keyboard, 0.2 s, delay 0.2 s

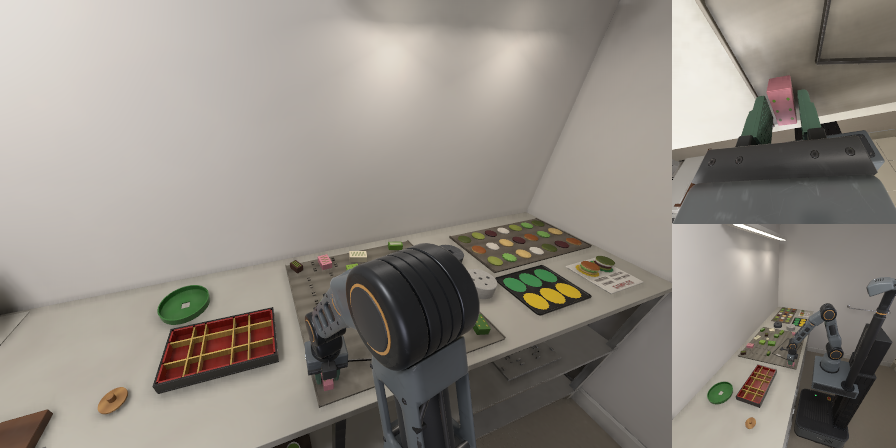R -24 652 355, 0 100 0, 98 0 21, 33. Base. Head -18 31. Camera 691, 0 51 86, 100 0 0

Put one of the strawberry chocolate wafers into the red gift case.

> w1 x6
